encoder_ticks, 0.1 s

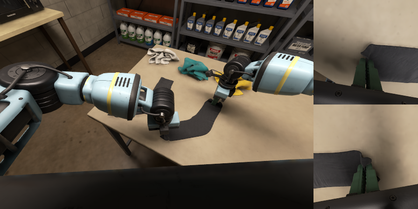R joints 108 50 -103 89 -91 73 -18, 528 -313 834, -3 4 -100, 84 -54 -4, 5. L joints 107 8 -104 102 -100 73 98, 383 -44 834, 0 -6 -100, 2 -100 6, 4. Torso joints 430. Base. Head -3 54. Camera 173 -3 1330, 58 -3 -81, -5 -100 0
3280,2615,881,3061,1015,2879,1847,5,3271,2135,859,3208,908,2880,3158,4,430,0,0,2048,2015,2666

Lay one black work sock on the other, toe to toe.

3276,2614,879,3061,1014,2876,1847,6,3267,2130,857,3201,906,2878,3156,6,430,0,0,2048,2015,2665
